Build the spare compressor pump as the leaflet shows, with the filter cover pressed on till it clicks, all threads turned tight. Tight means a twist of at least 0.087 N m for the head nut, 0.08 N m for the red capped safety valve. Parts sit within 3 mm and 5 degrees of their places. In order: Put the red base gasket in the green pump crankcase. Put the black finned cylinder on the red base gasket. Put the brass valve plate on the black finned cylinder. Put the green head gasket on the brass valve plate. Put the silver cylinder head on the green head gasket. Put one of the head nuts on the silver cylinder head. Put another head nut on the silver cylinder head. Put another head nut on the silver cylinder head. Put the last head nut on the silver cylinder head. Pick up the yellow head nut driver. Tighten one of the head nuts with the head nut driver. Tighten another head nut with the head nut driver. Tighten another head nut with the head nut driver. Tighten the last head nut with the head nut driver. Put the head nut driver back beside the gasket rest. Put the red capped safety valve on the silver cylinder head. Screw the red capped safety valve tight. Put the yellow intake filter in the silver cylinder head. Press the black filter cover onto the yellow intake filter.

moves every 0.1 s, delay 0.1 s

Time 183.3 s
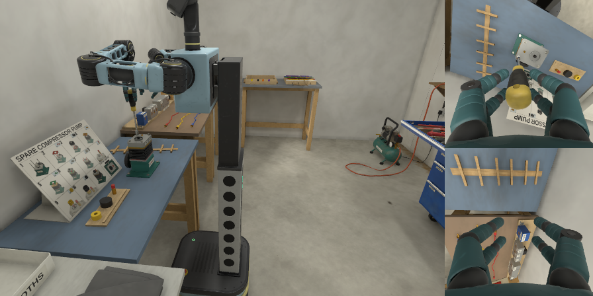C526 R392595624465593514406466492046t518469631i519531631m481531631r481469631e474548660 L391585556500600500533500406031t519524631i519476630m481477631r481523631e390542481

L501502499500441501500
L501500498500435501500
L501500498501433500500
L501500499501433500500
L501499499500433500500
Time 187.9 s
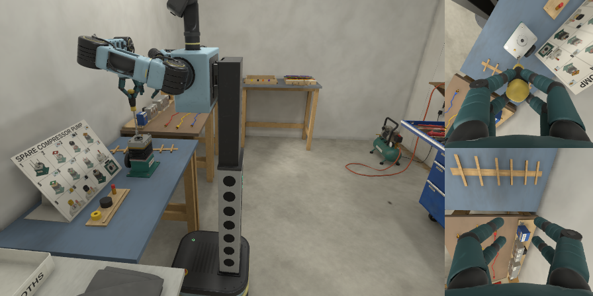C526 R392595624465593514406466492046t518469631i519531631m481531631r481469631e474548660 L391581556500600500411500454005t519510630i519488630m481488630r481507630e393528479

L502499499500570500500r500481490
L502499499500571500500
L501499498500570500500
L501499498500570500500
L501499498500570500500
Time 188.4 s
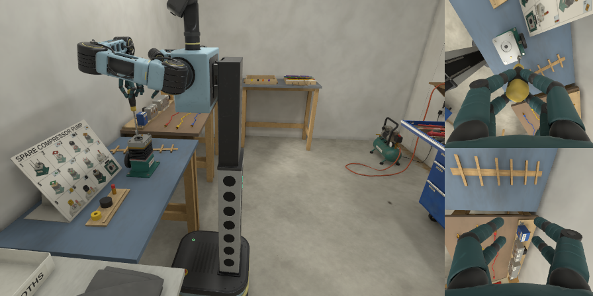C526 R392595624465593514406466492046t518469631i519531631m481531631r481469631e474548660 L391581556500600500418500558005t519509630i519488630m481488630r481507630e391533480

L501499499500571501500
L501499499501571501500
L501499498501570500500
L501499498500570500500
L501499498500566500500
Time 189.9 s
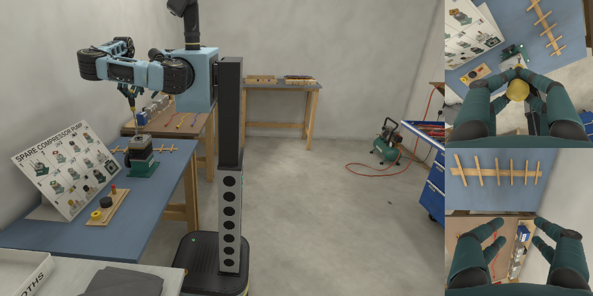C526 R392595624465593514406466492046t518469631i519531631m481531631r481469631e474548660 L391582556500600500554500584004t520508630i519488630m481490630r481507630e391538481

L501494498
L502490498500499500500t498489495i501520490m501518491r501481490
L502486498500494500500
L502485496500487500500
L501488494499475499500i501520490m501519490r501481489
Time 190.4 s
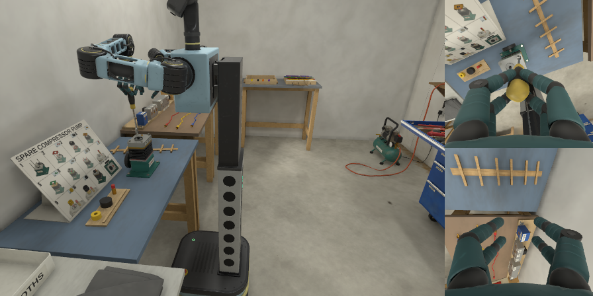C526 R392595624465593514406466492046t518469631i519531631m481531631r481469631e474548660 L391578556500600500548500588005t519509630i519488630m481489630r481507630e391536481

L501494492499465498500
L501498490499457498500
L501500489498453498500i501520490m501519490r501481489
L502500489497450498500i501520490m501519490r501481490e501492492
L502500489497449498500
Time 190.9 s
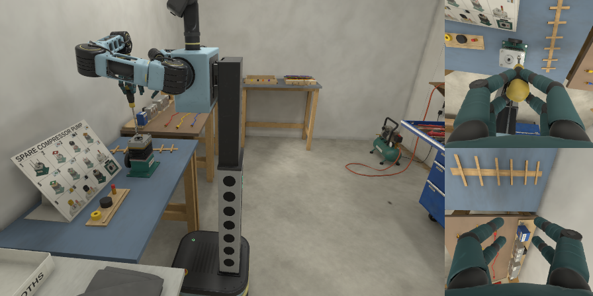C526 R392595623465593514406466492046t518469631i519531631m481531631r481469631e474548660 L391576553503600499490501599005t519509630i519488630m481489630r481507630e391534478

L502499489496449499500i501519490m501519490r501481490
L502499489496449499500i501519490m501519490r501481490
L502500489496449499500i501519490m501519490r501481490
L502500489495449499500i501519491m501519490r501481490
L502500489495449499500i501519491m501519490r501481490
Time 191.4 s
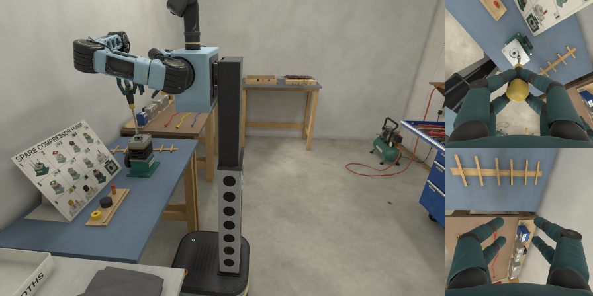C526 R392595624465593514406466492046t518469631i519531631m481531631r481469631e474547660 L392576548507600497422507562004t519509630i519488630m481489630r481507630e392531474

L502500489494449499500i501519491m501519490r501481490
L502500489494449499500i501519491m501519490r501481490
L501499488494449500500i501519491m501519490r501481490
L502500488493449500500i501519491m501519490r501481490
L502500488493449500500i501519491m501519490r501481490
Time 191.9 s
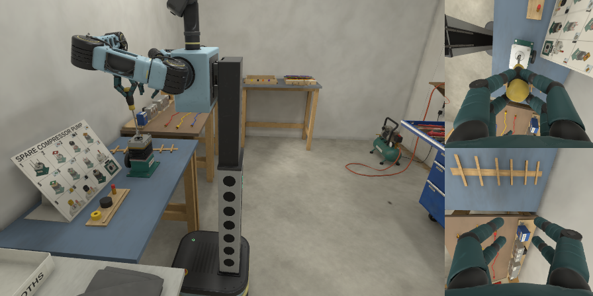C526 R392595624465593514406466492046t518469631i519531631m481531631r481469631e474547660 L392577544511599495401510486005t519509630i519488630m481489630r481507630e393528470

L502500488493450500500i501519491m501519490r501481490
L502500488492451500500i501519491m501519490r501481490
L501499489492454500500i502519491m502519490r502481490
L502499490493460500500i502519491m502519490r502481490
L501500492495468501500i502519491m502519490r502481490
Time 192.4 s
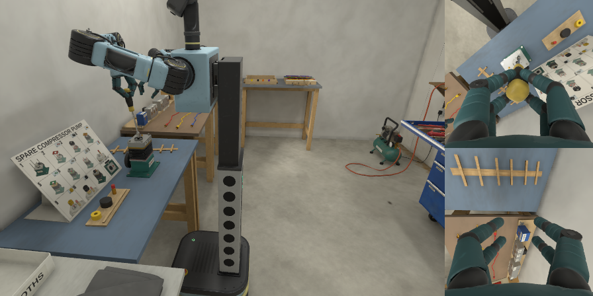C526 R392595623465593514406466492046t518469631i519531631m481531631r481469631e474547660 L393577539515599494438504422005t519509630i519488630m481489630r481507630e394524467

L501500493496477501500i502519491m502519490r502481490
L501501495498487500500i502519491m502519490r502481490
L502503497499494500500i502519491m502519490r502481490
L501504499i502519491m502519490r502481490
L501503499i502519491m502519490r502481490
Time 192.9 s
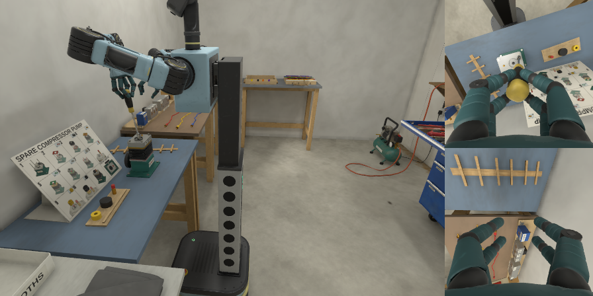C526 R392595623465593514406466492046t518469631i519531631m481531631r481469631e474547660 L393578537516598493462500408005t519509630i519488630m481489630r481507630e395522465

L501502499i502519491m502519490r502481490
Li502519491m502519490r502481490
L501501499i502519491m502519490r502481490
Li502519491m502520490r502481490
Li502519491m502520490r502481490
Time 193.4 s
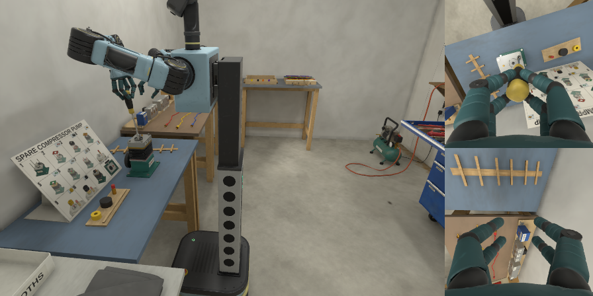C526 R392595624465593514406466492046t518469631i519531631m481531631r481469631e474547660 L393579537516598493462500408005t519509630i519488630m481489630r481507630e395522465

Li502519491m502520490r502481490
Li502519491m502520490r502481490
Li502519491m502520490r502481490
Li502519491m502520490r502481490
L502499498i502519491m502520490r502481490
L503499497500500499500i502519491m502520489r502481490
L505499496501500498500i502519491m502520489r502481490
L505499495i502519491m502520489r502481490
L505500496t498488494i502519491m502520489r502481490
L504501497i502519491m502520490r502481490
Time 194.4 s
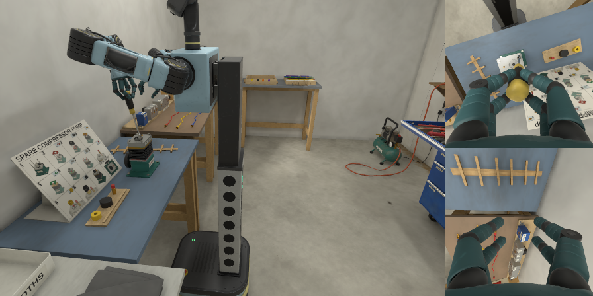C526 R392595624465593514406466492046t518469631i519531631m481531631r481469631e474547660 L394579537518598494462501408005t519509630i519488630m481489630r481507630e395523464

L503502498i502519491m502520489r502481490
L502502499i502519491m502520489r502481490
L501502499i502519491m502520489r502482490
L501502498i502519491m502520489r502482490
Li502518491m502520489r502482490
